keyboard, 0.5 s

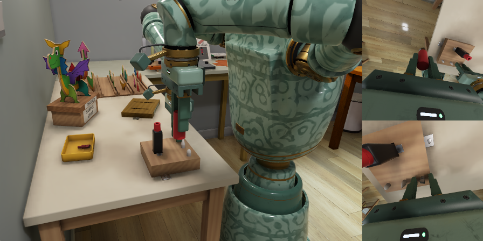R -5 373 770, 0 100 -1, -33 1 94, 30. L 3 227 530, 1 100 0, -33 0 94, 25. Base. Camera 426, 1 39 92, 100 -2 0

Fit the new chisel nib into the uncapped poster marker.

R> x30 L> x25
